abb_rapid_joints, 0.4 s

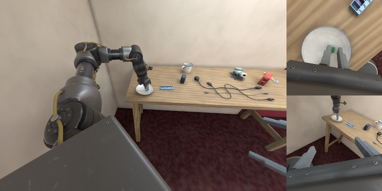R joints 65 42 -37 127 -61 12 -113, 448 -68 215, 6 92 -38, 93 9 36, 110. L joints 111 70 -114 103 -69 0 -67, 518 497 30, 29 -5 -96, -17 -99 0, 18. Torso joints 591. Camera 105 63 493, 49 56 -67, 76 -66 0
T_ROB_R: MoveAbsJ [65.1,41.5,-37.2,126.8,-61.2,12.2,-113.2], vmax, fine, tool0;
T_ROB_R: g_MoveTo 110.0;
T_ROB_L: MoveAbsJ [111.3,69.6,-114.0,102.6,-68.8,-0.3,-67.0], vmax, fine, tool0;
T_ROB_L: g_MoveTo 18.0;
Set_torso [590.7];

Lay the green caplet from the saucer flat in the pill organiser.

T_ROB_L: MoveAbsJ [109.8,69.7,-114.2,102.5,-67.4,-1.0,-67.4], vmax, fine, tool0;
